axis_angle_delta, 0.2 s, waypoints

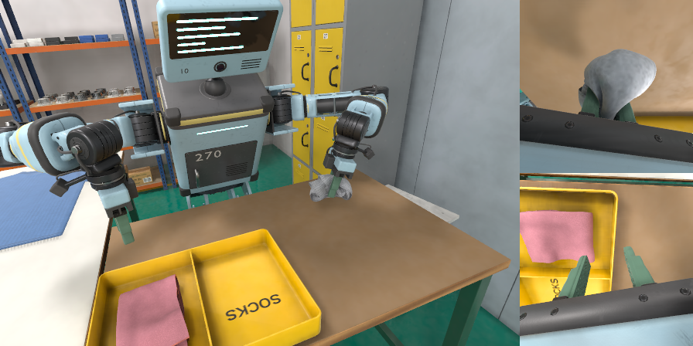R 481 -309 964, 0 0 -100, -97 -26 0, 50. L 429 253 896, -8 -23 -97, 95 -32 -1, 16. Base. Camera 1073 -184 1333, -86 29 -43, 35 94 -6

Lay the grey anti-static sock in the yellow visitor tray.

right position: 0.0 0.0 0.0
left position: 3.0 -5.7 1.4; rotation: -0.78 -0.62 0.13 0.6; gripper: 0.9
base: 0.0 0.0 0.0
